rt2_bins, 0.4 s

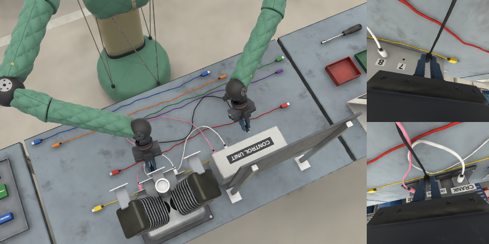R 941 -174 944, 57 -6 -82, 11 99 0, 13. L 935 273 943, 56 8 -83, -13 99 0, 13. Base. Camera 1294 -198 2401, -31 15 -94, 41 91 1

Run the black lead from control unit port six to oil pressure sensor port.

0 145 131 123 128 129 148 254 146 125 123 128 128 109 254 128 128 128
